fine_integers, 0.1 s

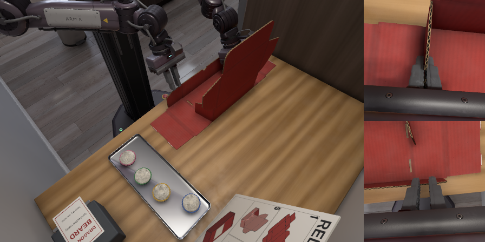R 347 -60 898, 35 -1 -94, -2 -100 0, 13. L 436 192 821, 50 -1 -87, -1 -100 0, 2. Base. Camera 744 -379 1448, -42 36 -84, 69 72 -4
34674,-6000,89764,30838,-357,5517,1324,43615,19176,82123,30288,-202,8080,246,0,0,0

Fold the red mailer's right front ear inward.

31810,-7322,88241,30830,-258,5686,1324,43267,19032,81108,30336,-114,8093,0,-4,0,-1
